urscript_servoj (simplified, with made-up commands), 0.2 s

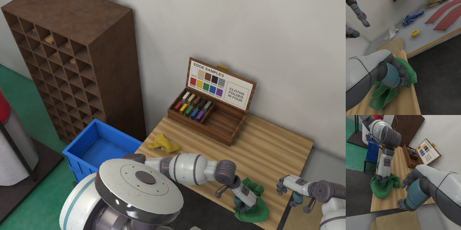R joints 98 83 -78 114 109 -57 -37, 587 -369 198, 1 1 -100, 48 88 1, 42, tips 21 27 154, 30 90 155, 6 89 154. L joints 68 15 -66 108 53 -73 -5, 529 -215 21, 0 1 -100, -15 99 1, 0, tips 19 -47 154, 31 -61 155, 6 -63 154. Torso joints 485. Base. Camera -220 -305 1524, 54 34 -77, 52 -85 -1
right: servoj([1.7130, 1.4424, -1.3538, 1.9919, 1.8996, -1.0028, -0.6404])
right: rq_move(166)
right: set_thumb([0.021, 0.027, 0.154])
right: set_index([0.030, 0.090, 0.155])
right: set_middle([0.006, 0.089, 0.154])
left: servoj([1.1831, 0.2645, -1.1461, 1.8782, 0.9301, -1.2735, -0.0885])
left: rq_move(255)
left: set_thumb([0.019, -0.047, 0.154])
left: set_index([0.031, -0.061, 0.155])
left: set_middle([0.006, -0.063, 0.154])
set_torso([0.485])
set_base([0.000, 0.000, 0.0000])

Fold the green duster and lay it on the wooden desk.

right: servoj([1.7131, 1.4418, -1.3536, 1.9902, 1.9004, -1.0033, -0.6415])
left: servoj([1.1798, 0.2647, -1.1481, 1.8735, 0.9285, -1.2690, -0.0918])
left: set_thumb([0.026, -0.084, 0.138])
left: set_index([0.028, -0.039, 0.145])
left: set_middle([0.007, -0.054, 0.149])
set_base([0.000, 0.000, -0.0001])
